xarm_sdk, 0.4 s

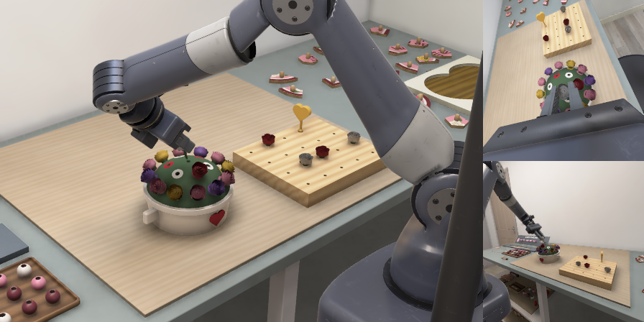R 535 132 187, 11 -69 -72, -99 -6 -9, 20. Base. Camera -461 935 881, 63 -60 -50, -68 -74 3
arm.set_servo_cartesian([534.8, 132.2, 187.3, -173.1, -43.5, -91.1])
arm.set_gripper_position(156)
base.move(0.0, 0.0, 0.0)

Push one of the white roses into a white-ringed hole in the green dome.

arm.set_servo_cartesian([535.6, 163.3, 176.5, -170.7, -47.8, -92.6])
arm.set_gripper_position(101)
base.move(0.0, -0.1, 0.0)
